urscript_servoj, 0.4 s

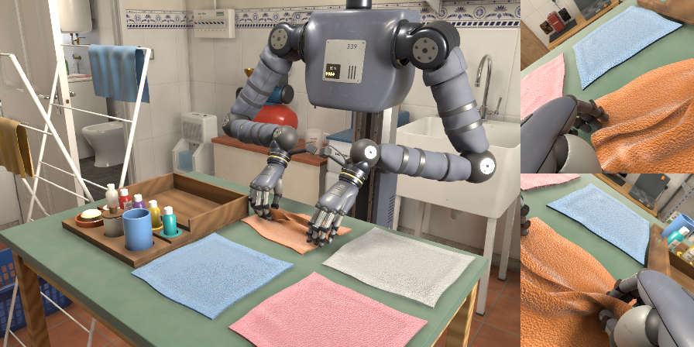R joints 13 35 -67 125 -11 -78 77, 354 -64 16, 4 14 -99, 100 -1 3, 0, tips 19 53 117, 21 68 125, 4 65 125, -12 60 120, -28 64 109. L joints -11 26 -34 127 -7 -68 47, 367 109 18, 3 -14 -99, -100 1 -3, 69, tips 17 -11 126, 21 -98 125, 4 -92 126, -13 -96 122, -29 -93 108. Torso joints 810. Base. Camera 1237 634 507, -73 -61 -32, -64 77 -1
servoj([0.2187, 0.6024, -1.1665, 2.1807, -0.1854, -1.3655, 1.3435]) # right
rq_move(255) # right
set_thumb([0.019, 0.053, 0.117]) # right
set_index([0.021, 0.068, 0.125]) # right
set_middle([0.004, 0.065, 0.125]) # right
set_ring([-0.012, 0.060, 0.120]) # right
set_little([-0.028, 0.064, 0.109]) # right
servoj([-0.1952, 0.4459, -0.5994, 2.2094, -0.1288, -1.1941, 0.8188]) # left
rq_move(73) # left
set_thumb([0.017, -0.011, 0.126]) # left
set_index([0.021, -0.098, 0.125]) # left
set_middle([0.004, -0.092, 0.126]) # left
set_ring([-0.013, -0.096, 0.122]) # left
set_little([-0.029, -0.093, 0.108]) # left
set_torso([0.810])
set_base([0.000, 0.000, 0.0000])

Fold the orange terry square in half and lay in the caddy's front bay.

servoj([0.2169, 0.6019, -1.1668, 2.1762, -0.1787, -1.3648, 1.3447]) # right
set_thumb([0.019, 0.067, 0.109]) # right
set_index([0.020, 0.052, 0.120]) # right
set_middle([0.005, 0.054, 0.121]) # right
set_ring([-0.012, 0.058, 0.120]) # right
servoj([-0.2000, 0.4460, -0.6027, 2.2005, -0.1294, -1.1895, 0.8195]) # left
rq_move(0) # left
set_thumb([0.014, 0.017, 0.120]) # left
set_index([0.021, -0.096, 0.126]) # left
set_middle([0.004, -0.106, 0.123]) # left
set_little([-0.027, -0.096, 0.106]) # left
set_base([0.000, 0.000, 0.0002])
